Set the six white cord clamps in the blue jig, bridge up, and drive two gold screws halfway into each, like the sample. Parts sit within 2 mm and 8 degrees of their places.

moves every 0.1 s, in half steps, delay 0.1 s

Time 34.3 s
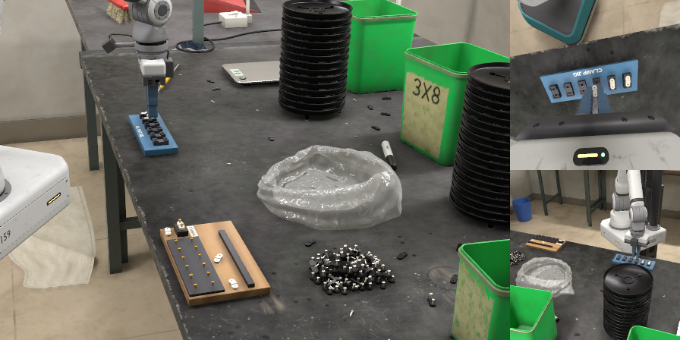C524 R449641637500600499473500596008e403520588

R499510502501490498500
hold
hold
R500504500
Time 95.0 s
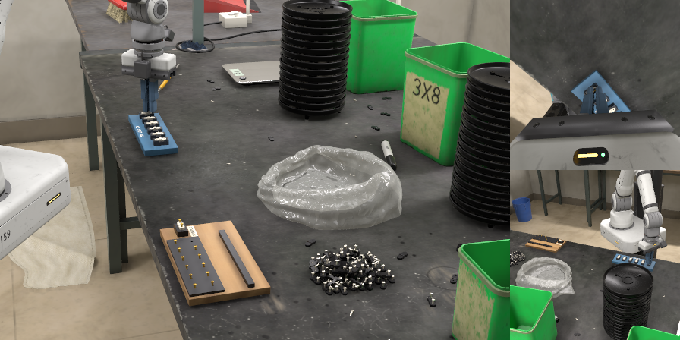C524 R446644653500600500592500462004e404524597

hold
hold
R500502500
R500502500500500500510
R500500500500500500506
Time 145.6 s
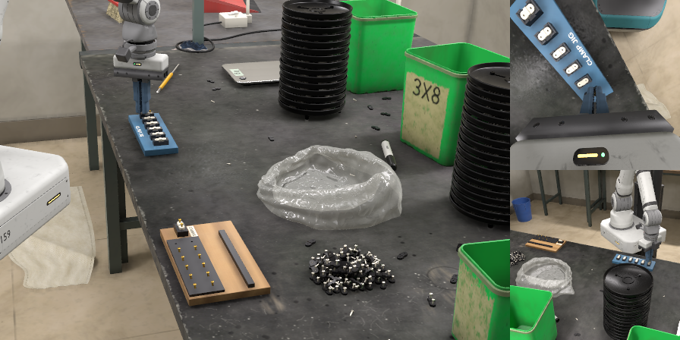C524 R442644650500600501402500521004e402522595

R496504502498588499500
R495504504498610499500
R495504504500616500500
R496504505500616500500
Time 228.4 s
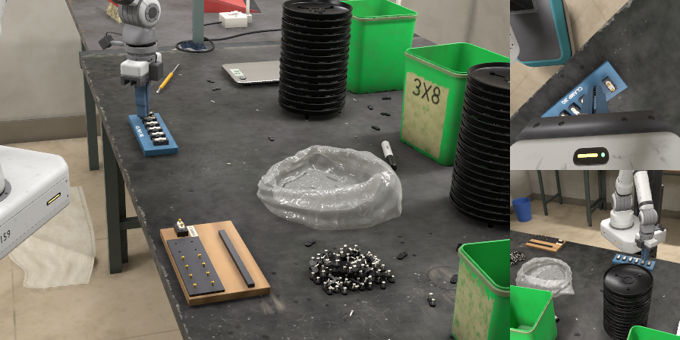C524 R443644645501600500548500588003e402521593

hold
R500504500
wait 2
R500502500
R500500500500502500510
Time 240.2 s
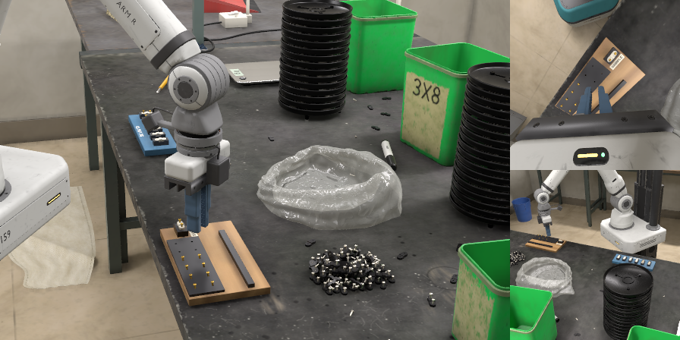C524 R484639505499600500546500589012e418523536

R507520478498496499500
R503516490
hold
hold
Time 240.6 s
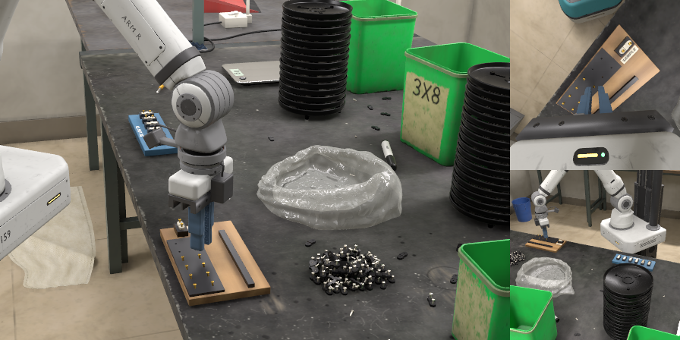C524 R485642502500600500544500590012e421525534

R500500500
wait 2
R498506499500500497500
R497514500
R497516500500500497500
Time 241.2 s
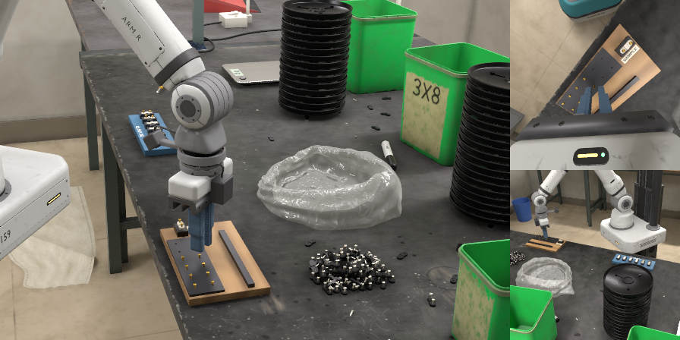C524 R485643501501600500544500590012e421525533

R500514500
R500510500
R500508500
hold
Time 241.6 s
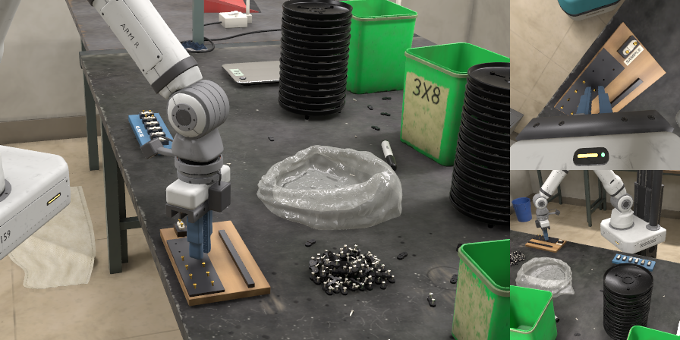C524 R485646502502600499544500590012e422526533

R500502500500500500497
hold
hold
R500498500500500500497
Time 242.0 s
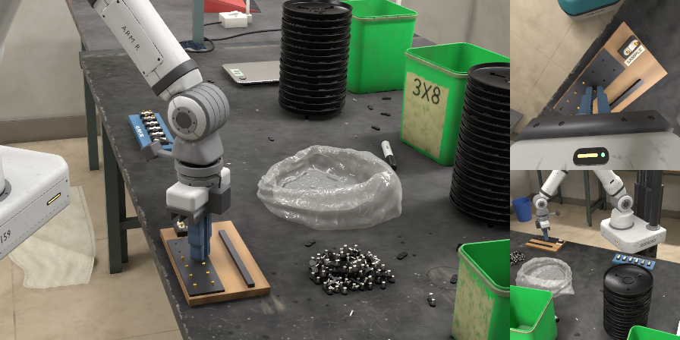C524 R485646502502600499544500590008e422526533

hold
hold
hold
hold
R500486500
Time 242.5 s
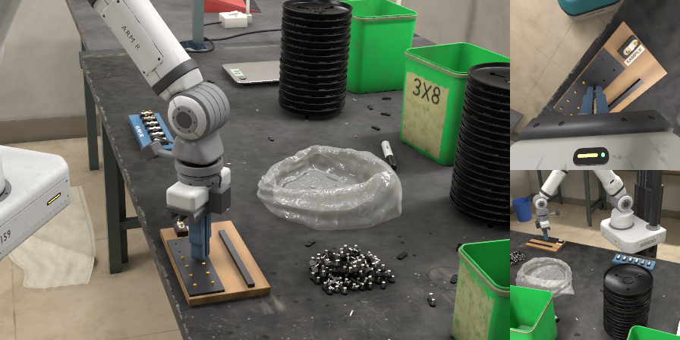C524 R485646502502600499544500590004e422526533

R498470503500494500500
R494454521500462500500
R488450541500428500500
R482450572500412500500
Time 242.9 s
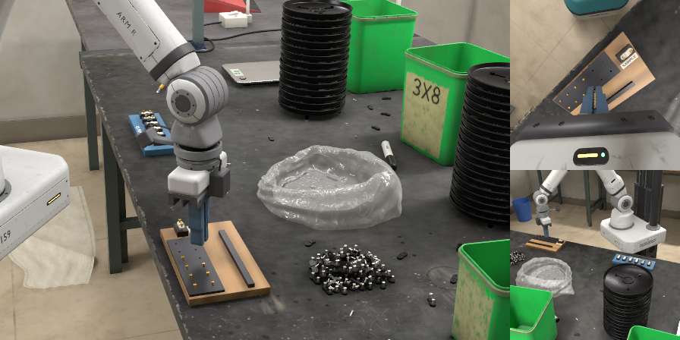C524 R484638506502600500519500598004e417522537

R475458597500408500500
R471466616500408500500
R468472627502408501500
R465478630502408501500
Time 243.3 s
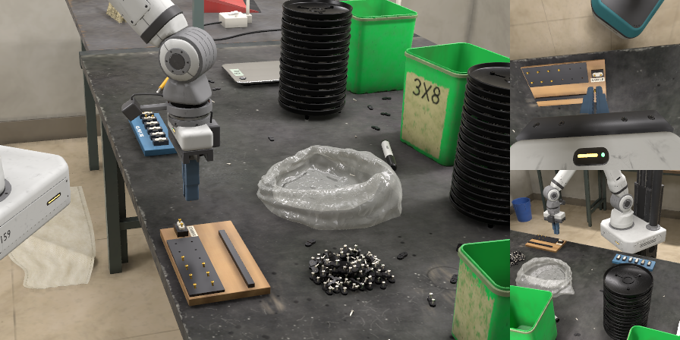C524 R478630529502600500454501589004e406516548

R465484633502408501500
R465488633502408501500
R465492633502408501500
R465494633502408501500
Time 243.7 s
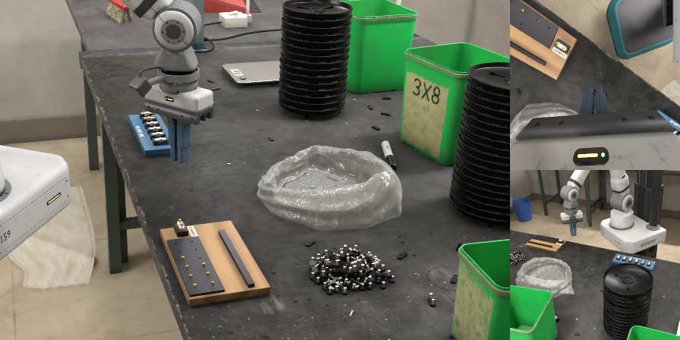C524 R471627557501600501408501540004e396513557

R465496633502408501500
R467500634502408501500
R467502634502408501500
R468504632502408501500
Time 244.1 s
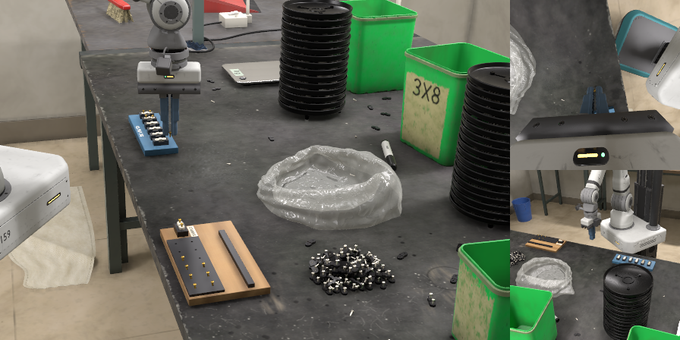C524 R464627585500600500404500474004e393512563

R468506632502408501500
R467512631503410500500
R469514628503410500500
R472516618502408501500
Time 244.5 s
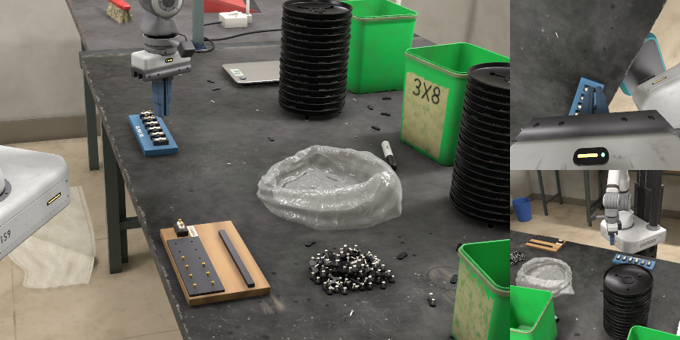C524 R457629612500600500441500419004e396514571

R475518604502408501500
R479522590502408501500
R482522575503408500500
R487526559503408500500
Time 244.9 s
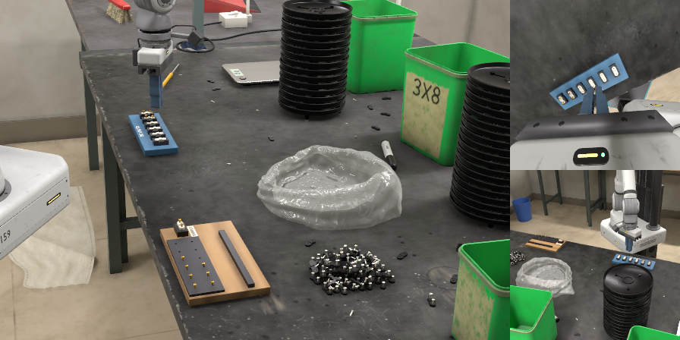C524 R452633631500600500505500400004e400517581

R490526543502412501500
R493522525500432500500
R499518512500454500500
R500510503500476500500
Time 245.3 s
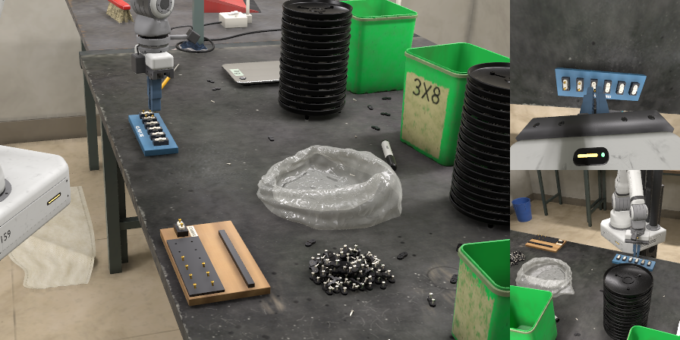C524 R451638638500600500553500415004e402519587

hold
hold
hold
R500506500500500500490
R500512500
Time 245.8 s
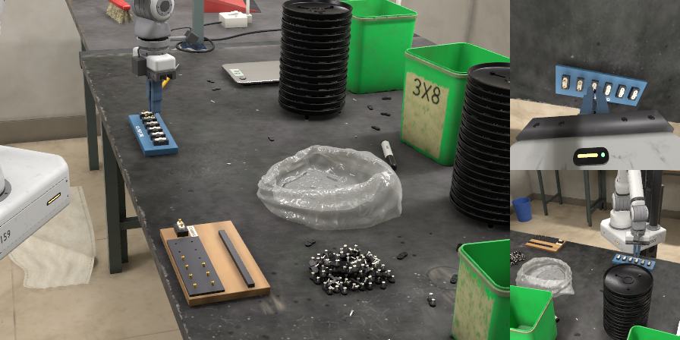C524 R451638638500600500556500417004e403519587

R500514500
R498512499
R498510499
R499508502
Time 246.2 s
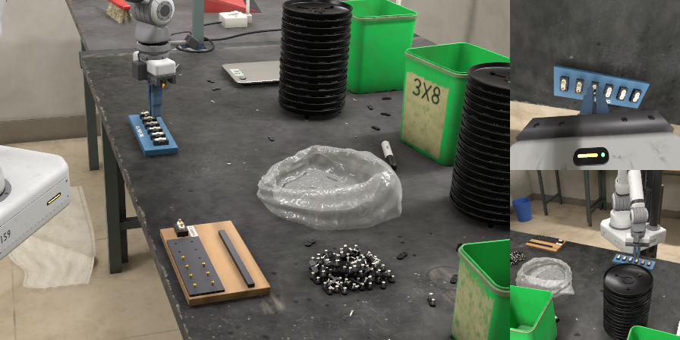C524 R451641638500600499556500417004e404520588

R500506500
R500506500
hold
R500504500
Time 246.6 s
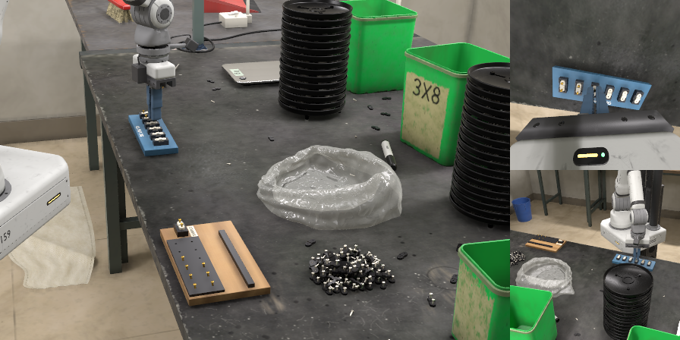C524 R451643638500600500556500417004e404520589

hold
R500504500
hold
hold
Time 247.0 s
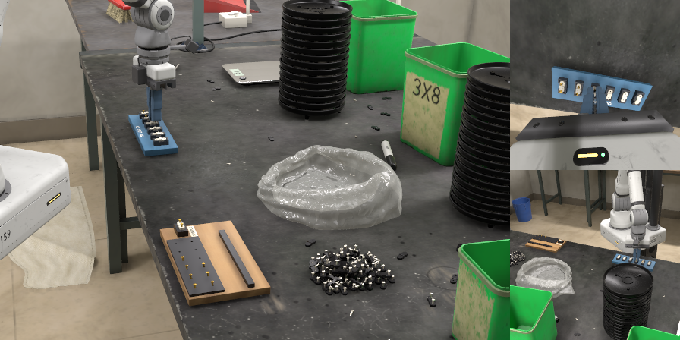C524 R451643638500600500556500417004e405521589

hold
R500502500501546498500
R500504500501594498500
R499504502500614500500
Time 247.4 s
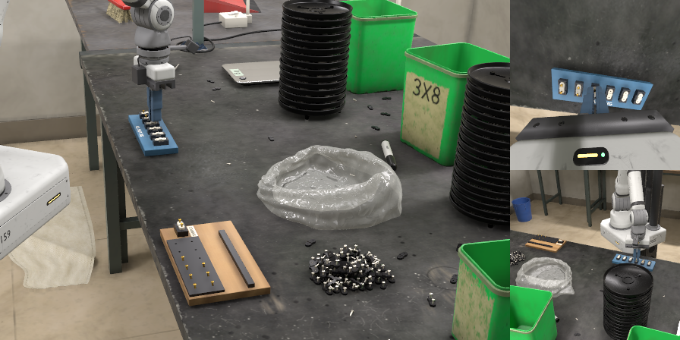C524 R451643638501600500537500407004e404521589

R499504502500614500500
R499504502500614500500
R500504500500616500500
R500504500500616500500
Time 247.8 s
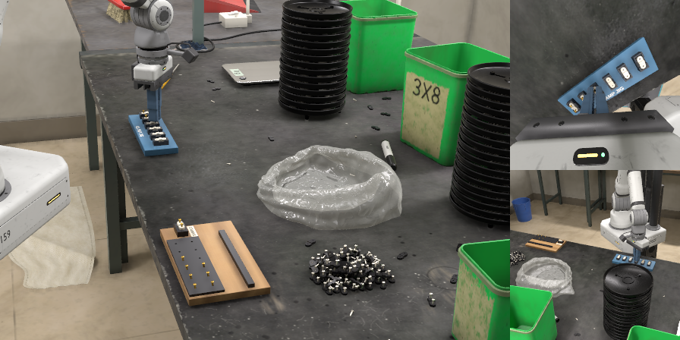C524 R451643638500600500456500410004e404521589

R500504500500616500500
R500504500500616500500
R500504500500616500500
R500504500499616502500
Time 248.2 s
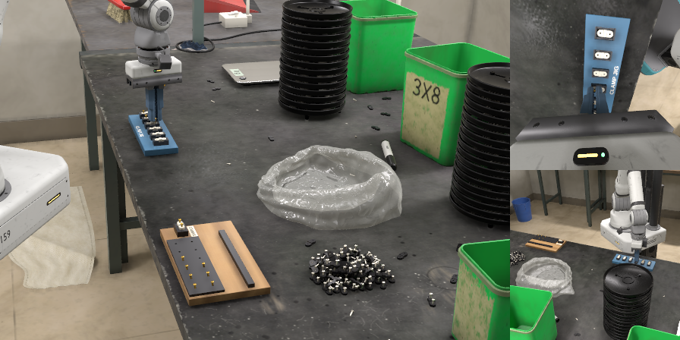C524 R451643638501600500404501472004e404521589

R500504500499614502500
R501504498500614500500
R501504498500616500500
R501504498500616500500
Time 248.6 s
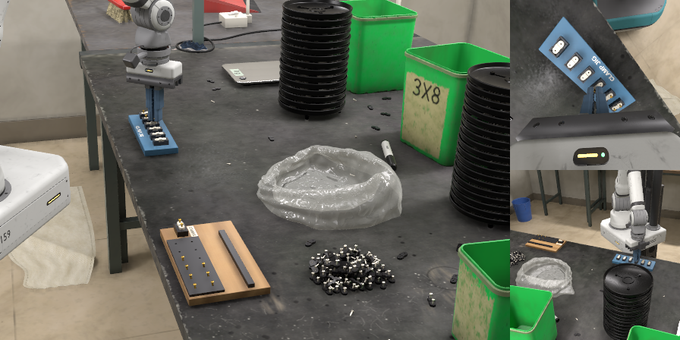C524 R451643638500600500415500552004e405521589

R500504500498616499500
R500504500498616499500
R498504499500616500500
R500504497500616500500
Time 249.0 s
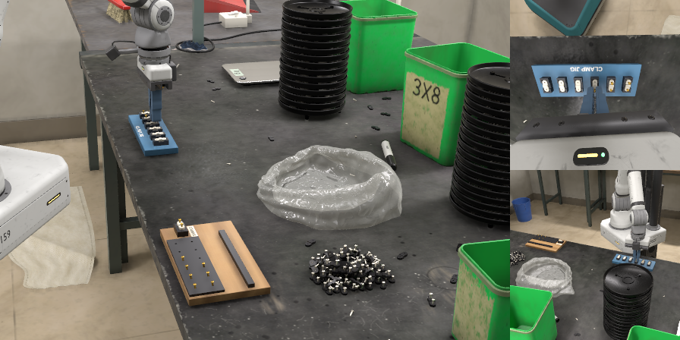C524 R451643638500600500482500598004e405521589

R500504497500614500500
R498504499500614500500
R498504499500616500500
R498504499500616500500
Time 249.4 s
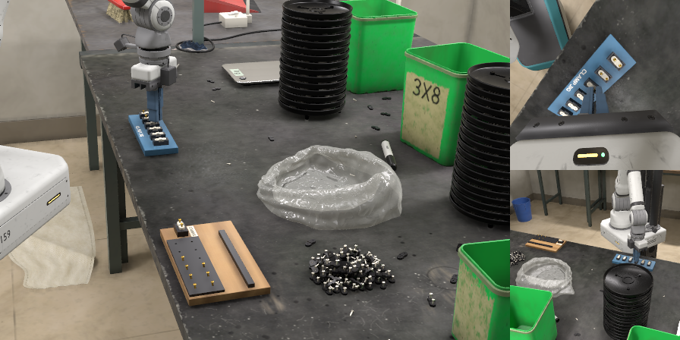C524 R451643638500600500560500580004e405521589

R498504499500616500500
R500504500500616500500
R500504500500616500500
R499504502500616500500
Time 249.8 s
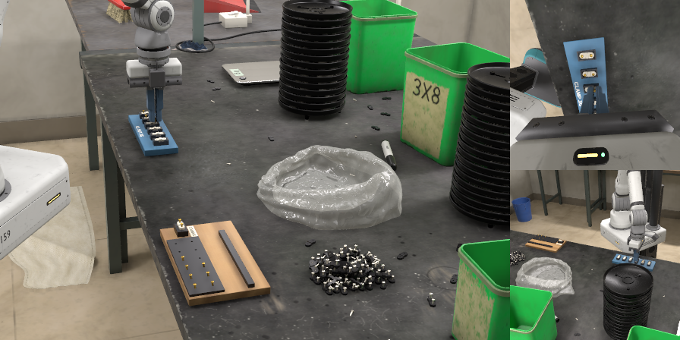C524 R451643638500600500600500509004e405521589

R499504502500608500500
R499504502500568500500
R500504500500528500500
hold
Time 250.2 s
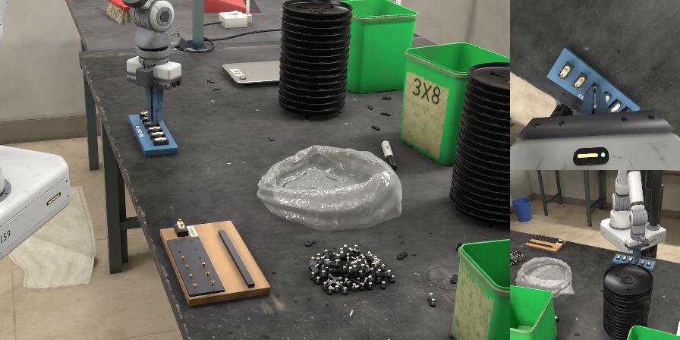C524 R451643638500600500587500450004e405521589

hold
R500502500
R500500500500500500510
R500500500500500500506
hold
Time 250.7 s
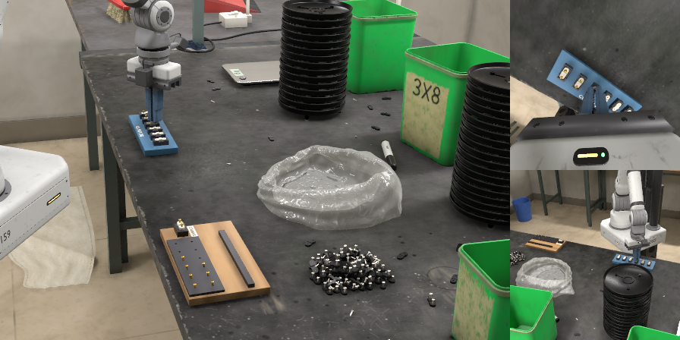C524 R451643638500600500586500449005e405521589

hold
hold
hold
R500500500500492500500
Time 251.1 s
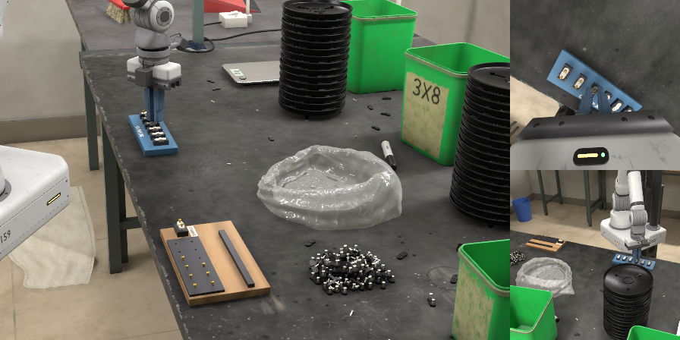C524 R451644638500600500586500449009e405521589

R500498500500450500500
R500496500500406500500
R502496501500384500500
R502498501500380500500
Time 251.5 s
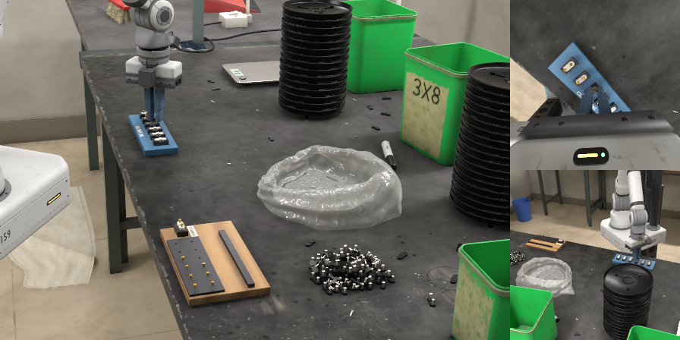C524 R451643638500600500600500492009e404521589

R500500500500380500500
R500500500502380501500
R500500500502380501500
R500500500500380500500
